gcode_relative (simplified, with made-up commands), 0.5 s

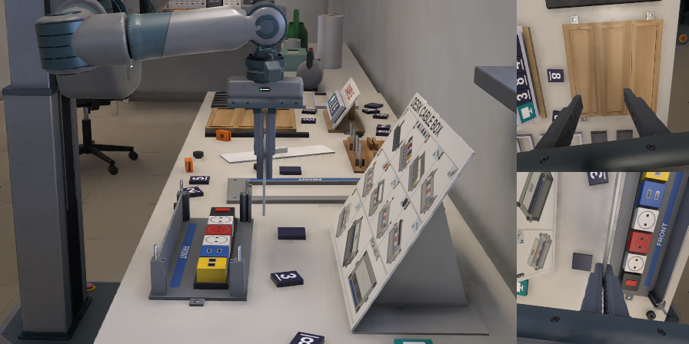R 476 -666 135, 0 1 -100, -100 -2 0, 4. L 445 337 178, 0 0 -100, -99 -11 0, 70. Base. Camera 510 -2032 533, -3 96 -28, 100 3 0

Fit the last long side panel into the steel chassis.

T1 G91 G1 X-20.4 Y-43.5 Z-36.7 A0.0 B0.1 C-0.4 S0.0
T2 G91 G1 X0.0 Y-0.3 Z0.1
